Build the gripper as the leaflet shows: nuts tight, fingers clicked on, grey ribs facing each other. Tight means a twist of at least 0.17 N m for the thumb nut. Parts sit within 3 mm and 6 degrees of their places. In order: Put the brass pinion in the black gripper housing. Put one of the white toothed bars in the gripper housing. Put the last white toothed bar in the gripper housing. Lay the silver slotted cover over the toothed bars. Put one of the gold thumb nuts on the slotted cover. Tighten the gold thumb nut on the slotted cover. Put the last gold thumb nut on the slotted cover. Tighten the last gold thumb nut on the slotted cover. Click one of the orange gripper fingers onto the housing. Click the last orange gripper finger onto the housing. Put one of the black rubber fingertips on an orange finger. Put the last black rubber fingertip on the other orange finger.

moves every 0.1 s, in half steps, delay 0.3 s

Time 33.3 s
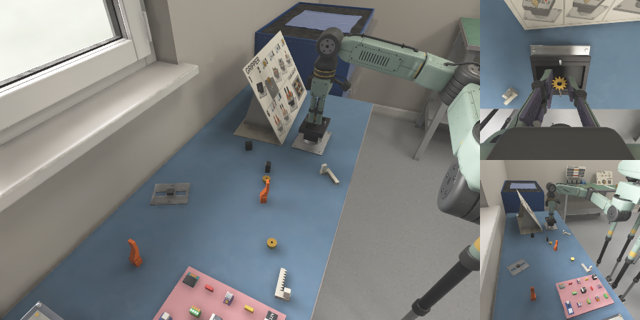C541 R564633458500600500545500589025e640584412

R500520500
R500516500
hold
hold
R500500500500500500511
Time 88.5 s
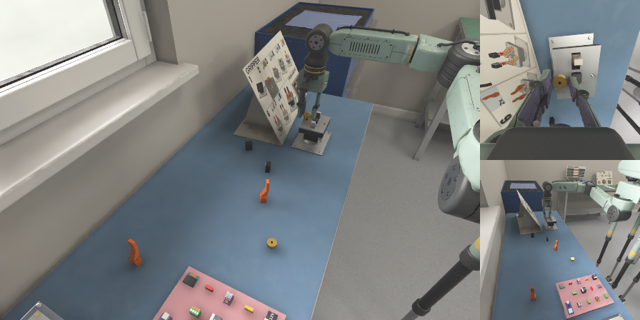C541 R557630461500600500594500467031e633571413

R500500500500376500500
R499500502501374498500e499512502
R499500502500376500500
R498500499500374500500e499510502
R500502500500374500500
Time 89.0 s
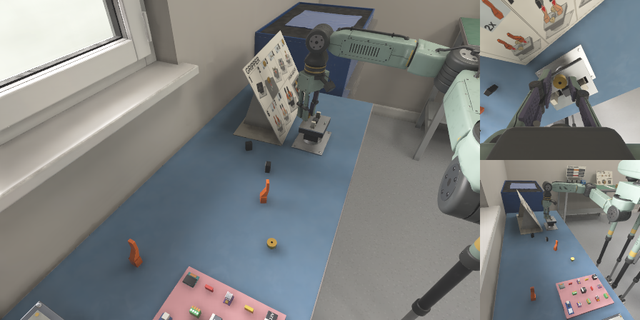C541 R557630461500600500573500568031e633575414

R500500500500376500500e499508502
R498500499500374500500
R498500499500374500500e497508503
R500502500500376500500
R500500500500376500500e500506500
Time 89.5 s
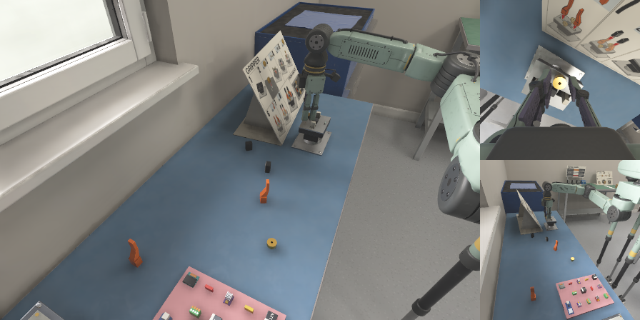C541 R556630461500600500471500596031e633578414

R500500500500374500500
R500500500500376500500e500502500
R500500500500376500500
R501500498500376500500
R501500498500376500500e503508499
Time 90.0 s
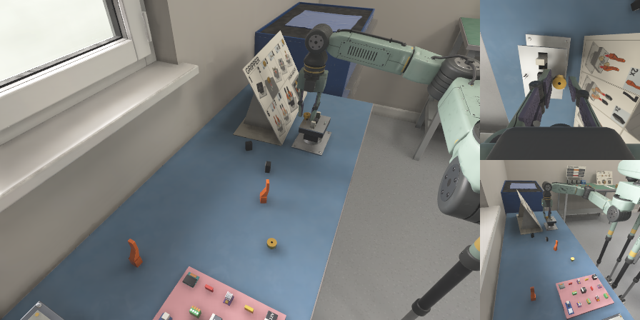C541 R556630461500600500402500517031e632580415

R500500500500384500500
R500500500500426500500
R500500500500470500500
hold
hold
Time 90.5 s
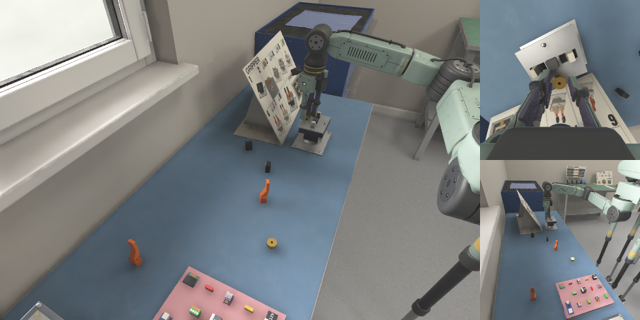C541 R556630461500600500430500428031e632582415

R500500500500512500486
R500500500500526500500e500492500
R500500500500564500500
R500500500500600500500e497490501
R498500499500618500500
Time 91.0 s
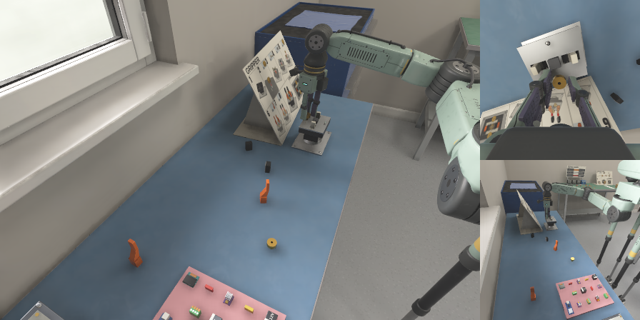C541 R556631461500600500427500432025e632582415

R498500499500622500500e501488498
R500500500500624500493
R500500500500620500504e503492497
R500500500500622500500
R500500500500624500500e503490497
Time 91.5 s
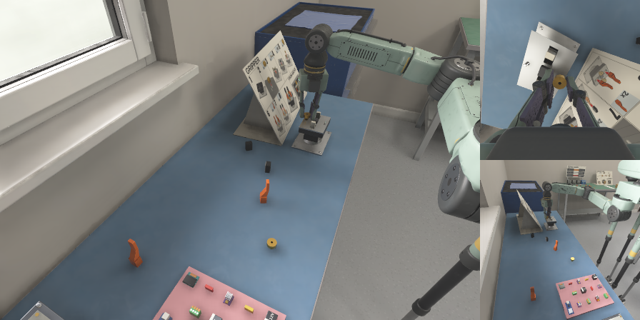C541 R556631461500600500403500523022e633580415

R500500500500622500500
R500500500500622500500e503488497
R500500500500622500500
R500500500500622500500e501486498
R500500500500624500500
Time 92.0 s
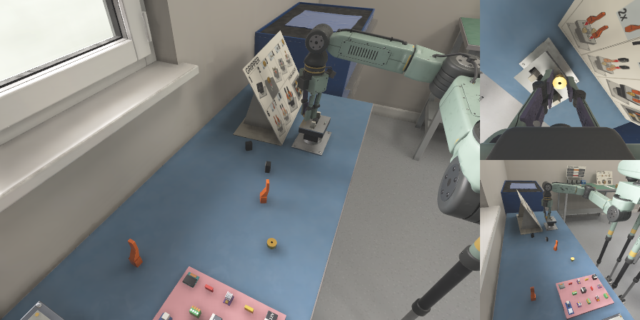C541 R556631461500600500475500597022e633578414

R500500500502622501500e501486498
R500500500502622501500
R500500500500622500500e499484497
R500500500500624500500
R498500499500622500500e500480496
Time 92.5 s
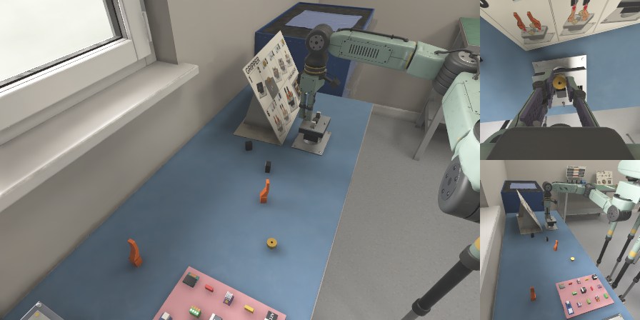C541 R557631461500600501574500568022e633575414

R498500499500622500500
R498500499500624500500e500480496
R498500499500624500500
R498500499500624500500e497482497
R498500499500624500500
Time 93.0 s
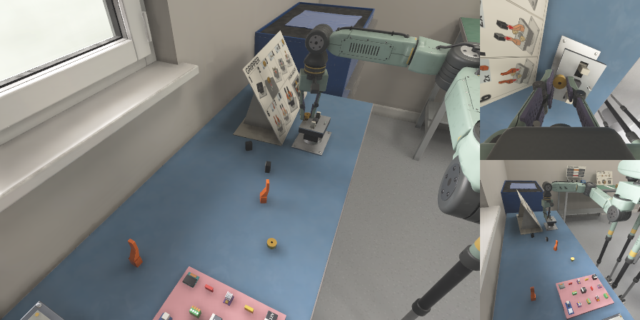C541 R557631461500600500594500467022e633571413

R498500499500622500500e498478495
R498500499500622500500
R498502499500614500500
R498500499500574500500
hold
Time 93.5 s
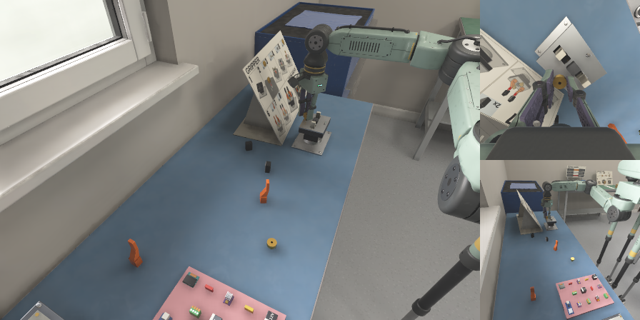C541 R556631461500600500513500401022e632566412

hold
hold
R501500498500452500510e499504502
R501500498500404500508
R500500500500376500500e503516503
